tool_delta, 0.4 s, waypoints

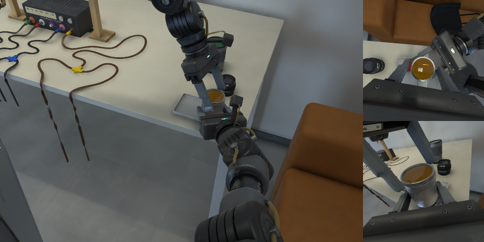R 103 622 669, -20 30 93, 98 0 21, 61. L 103 562 667, 41 88 -25, -51 -1 -86, 71. Camera 686, 2 71 71, 100 -3 0

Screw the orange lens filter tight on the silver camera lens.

R501500500500500500494 L500500499513457443500
